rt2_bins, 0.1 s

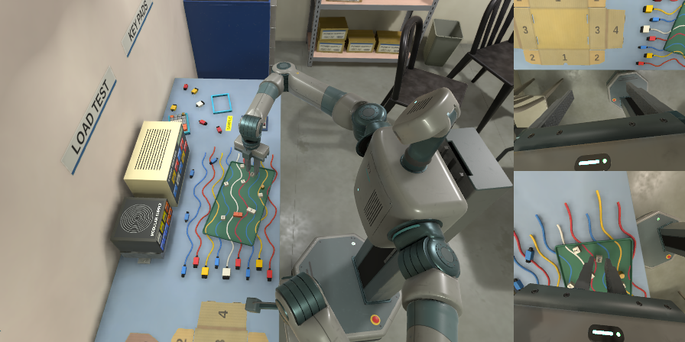R 466 -302 44, 0 0 -100, -82 58 0, 26. L 430 336 273, 0 0 -100, 0 -100 0, 128. Base. Camera 512 476 1119, -5 -58 -81, -100 10 -1

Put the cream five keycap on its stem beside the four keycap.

0 128 128 122 130 128 124 203 128 128 128 128 128 128 0 128 128 128
